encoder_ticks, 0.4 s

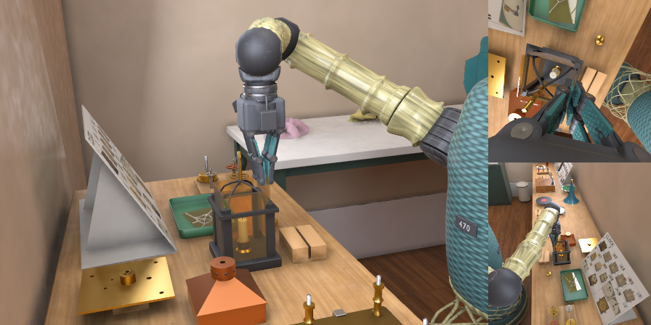R joints 128 42 74 117 -60 -88 -21, 592 -104 176, 0 0 -100, -100 -1 0, 2. Torso joints 416. Camera 846 747 462, -24 -93 -28, -97 26 -4
3506,2528,2893,3376,1360,1051,1813,2,416

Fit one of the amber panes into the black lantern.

3492,2530,2881,3390,1341,1072,1820,0,416
